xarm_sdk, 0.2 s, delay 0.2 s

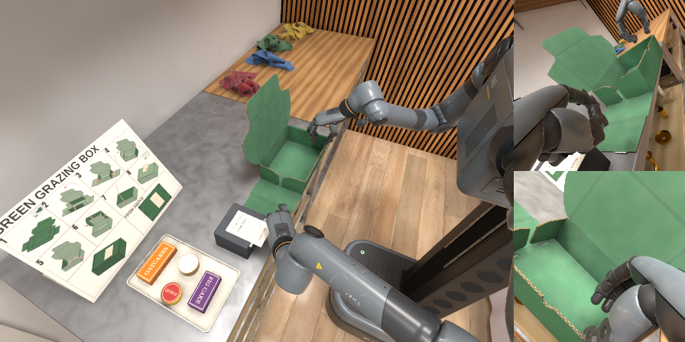R 478 -89 913, 1 1 -100, 98 17 1, 28, tips 17 25 124, 26 69 125, 6 69 125, -15 69 121. L 473 287 877, 24 -33 -91, -53 74 -41, 0, tips 35 -77 94, 30 -110 121, 6 -41 64, -13 -37 60. Base. Camera 356 658 1555, 30 -59 -75, -89 -45 -1
right.set_servo_cartesian([478.4, -89.2, 913.0, 179.3, -0.2, 99.9])
right.set_gripper_position(248)
right.move_thumb(16.6, 24.6, 123.8)
right.move_index(25.5, 68.9, 124.6)
right.move_middle(5.6, 69.3, 124.8)
right.move_ring(-14.6, 69.3, 120.7)
left.set_servo_cartesian([473.2, 287.5, 877.4, -156.0, 0.5, -144.1])
left.set_gripper_position(0)
left.move_thumb(35.3, -77.3, 94.4)
left.move_index(29.5, -110.0, 120.7)
left.move_middle(5.6, -40.7, 64.3)
left.move_ring(-13.0, -37.4, 59.6)
base.move(0.0, 0.0, 0.0)

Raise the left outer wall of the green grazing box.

right.set_servo_cartesian([474.2, -84.1, 912.6, 179.8, -0.2, 93.9])
right.move_thumb(16.5, 24.2, 124.0)
right.move_index(25.5, 69.0, 124.5)
right.move_middle(5.6, 69.4, 124.8)
right.move_ring(-14.7, 68.7, 120.7)
left.set_servo_cartesian([473.4, 286.4, 876.8, -156.3, 0.4, -144.2])
left.move_thumb(35.2, -77.4, 94.3)
left.move_index(29.5, -109.5, 120.7)
left.move_middle(5.6, -40.7, 64.2)
left.move_ring(-12.8, -37.4, 59.5)
